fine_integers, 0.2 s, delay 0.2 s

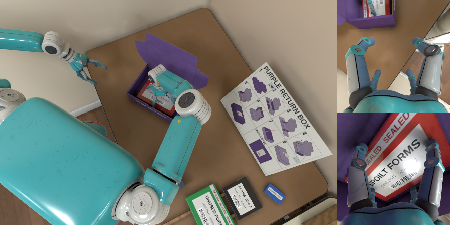R 472 -22 18, 0 0 -100, -100 -2 0, 126, tips 0 -73 123, 82 0 119, 0 73 123, -82 0 119. L 353 257 159, 15 -49 -86, -75 -62 23, 100, tips 0 57 123, 57 0 124, 0 -56 123, -56 0 123. Base. Camera 122 -297 1018, 28 18 -94, 53 -85 -1
47222,-2248,1776,-22467,21934,-75,12610,0,-7260,12306,8158,0,11885,0,7337,12281,-8200,0,11856,35333,25655,15855,24663,-10684,4871,9959,0,5679,12337,5747,0,12356,0,-5620,12280,-5623,0,12328,0,0,0

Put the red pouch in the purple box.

47215,-2250,3478,-22481,21960,-51,12610,0,-7254,12304,6258,0,12623,0,7288,12270,-6246,0,12619,35364,25645,15851,24663,-10684,4866,9993,0,5695,12334,5771,0,12340,0,-5653,12277,-5657,0,12324,1,2,-5
